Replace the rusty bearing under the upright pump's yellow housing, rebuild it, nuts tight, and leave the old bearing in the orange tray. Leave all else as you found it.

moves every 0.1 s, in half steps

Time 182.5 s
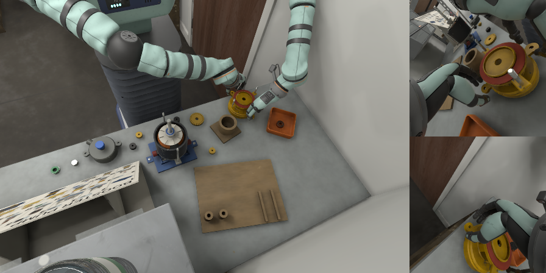C563 R544679393500600500581500559031t512517604i520561605m505561605e459608365 L562678368499600500581501559031t513483604i520439605m506439605e579596441

hold
hold
hold
hold
R497496498 L497496498
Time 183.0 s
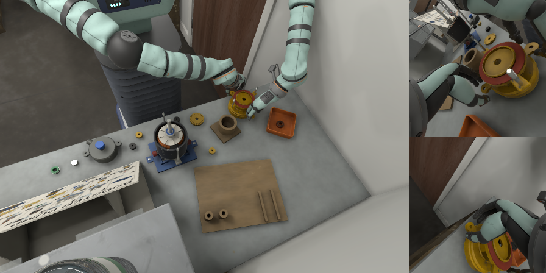C563 R543679393500600500581500559031t512517604i520561605m505561605e459608366 L562679368500600500580500559031t513483604i520439605m506439605e579596441

L497494498
R496494499
hold
R496496502
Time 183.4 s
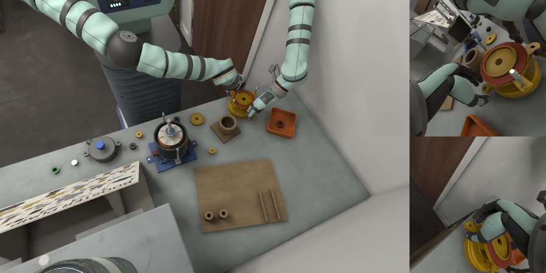C563 R543679393500600500581500559031t512517604i520561605m505561605e459608365 L562678367500600500580500559031t513483604i520439605m506439605e579596441

hold
R496504502t500506500i500496500m500494499 L496504502t500494500i500506500m500506500
R496520502t500511500i500490500m500488499 L494520501t500489500i500512500m500512500
R495522504t500511500i500489500m500489500 L496524502t500495500i500505500m500505500
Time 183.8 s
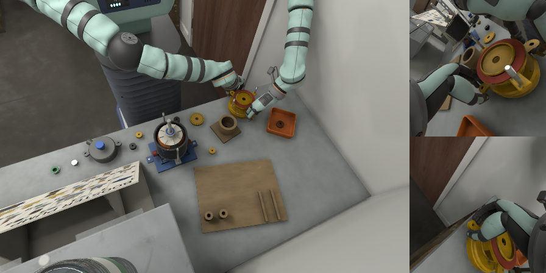C563 R543682393500600500581500559019t512524604i520556605m505554605e459610366 L562682367500600500580500559018t513477605i520445606m506446606e579597440

Rt500504500i500493500m500496500 Lt501492498i499504498m500504498
Rt500498500i499496500m500502500 Lt502484495i498507497m499505497
R497498500t502510497i499497499m500495498 Lt503475489i498512495m499510494
Rt503522492i498492497m500489495 L497496500t503476490i498513496m499510495
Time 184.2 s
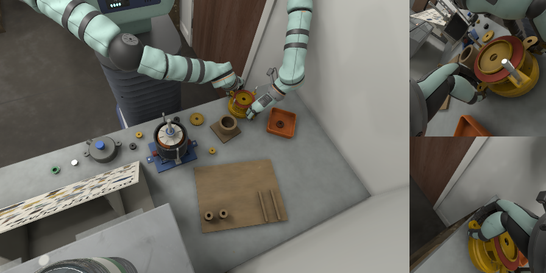C563 R543683393500600500580500559015t512525604i520552605m505552605e459611367 L562683368500600500580500559012t512472603i520446605m505448604e579598440

Rt503523492i498492497 Lt504476490i498515495m500512495
Rt503520493m499491496 Lt503484494i498512496m500508497
Rt504522491i498490496m499489495 Lt503486495i498511497m500507498
Rt504525490i498488496m499487495 Lt503485495
Rt505527488i498487495m499486494
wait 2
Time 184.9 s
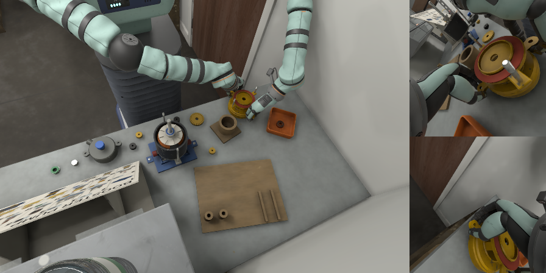C563 R543683393500600500580500559012t511527604i519552605m505552605e459612367 L562682367500600500580500559012t512473604i519447605m505449604e578598440

R496494502m499486493 L497494500
R496492502 L497490500e500508503
R497484500 L499484502
R497476500 L499478502
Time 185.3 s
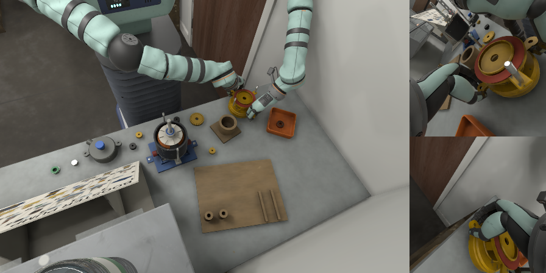C563 R543681393500600500580500560012t511527604i519552605m505552605e459611366 L562681367500600500580500559012t512473604i519447605m505449604e579599441

R496478502 L496478502
R496486502500502500500 L496486502
L497492500t503482493
L497494500t504479491i499512495m500508496
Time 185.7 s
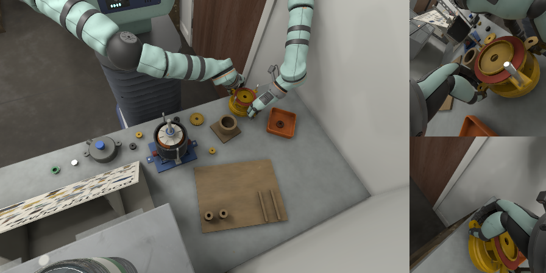C563 R543679393500600500581500559012t511527604i519552605m505552605e459609365 L562679367500600500580500559012t512473604i519447605m505449604e579597442

Lt504477490i498513495m500510495
Lt504476489i498514495
R494490501 L496490502
R491468495500502500500 L491468495501502498500
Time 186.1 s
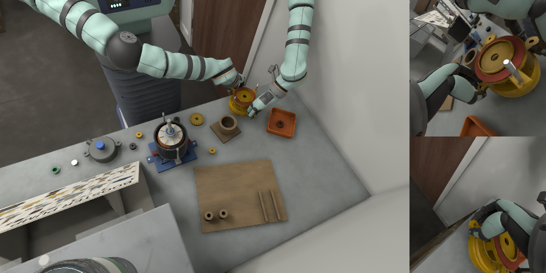C563 R543678393500600500581500559012t511527604i519552605m505552605e458608365 L562678367500600500581500559011t512471603i520446605m505449604e579597442

R484444488500504500500 L481444488501504498500
R473426476500506500500 L468428476500506500500
R463416466500506500500 L457418464500506500500t504476490i497518494m499512495
R459414461500508500500t506526489 L452414458500506500500
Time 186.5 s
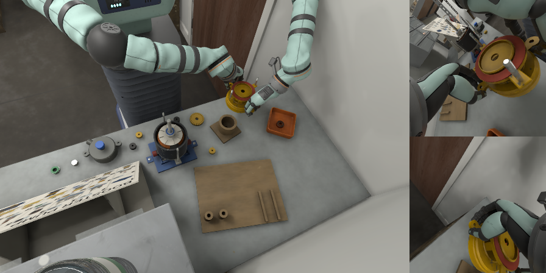C563 R537662387500600500583500556012t511527604i519552605m505552605e454596355 L555662361500600500583500556010t512471603i520447606m505450604e579591439

R457416457500508500500 L451416455500508500500e491470460
R453420456500506500500 L450422454500508500500e489472456
R449424455500506500500 L445426453500506500500i497516494m500509496e485474451
R441428455502508501500 L435430453500506500500t504477490m500508496
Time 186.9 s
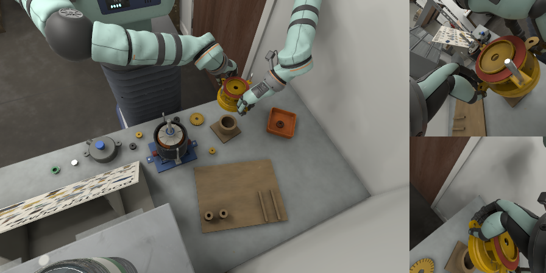C563 R527646377501600499586500551012t511527604i519552605m505552605e443582345 L543646350500600500586500551010t512472604i520447606m504451604e576584430

R437432454 L431434452500506500500t504479491i498515494
R430440453499506502500e432460468 L428442452500504500500t504480492m500507497
R428444452499506502500e428460472 L424444451498504499500i498514495
R425446453502504501500t506525489e421466475 L423448453498504499500t503481492m500506497
